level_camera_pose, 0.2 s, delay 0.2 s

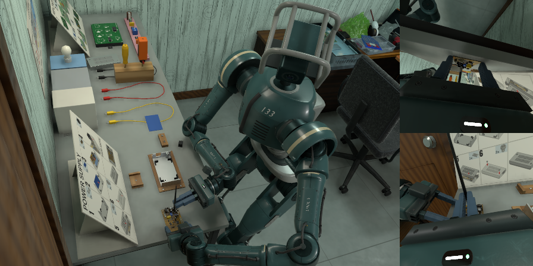R 49 1054 700, -86 17 -49, -49 0 87, 6. L 55 1114 641, -27 62 74, -94 0 -34, 61. Base. Camera 1129, 9 70 70, 99 -12 0
R512763425414517451451500587006 L514778410473562574406500466061 B500500500

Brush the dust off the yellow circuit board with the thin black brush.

R512767425414517451451500587000 L514778410473562574406500466050
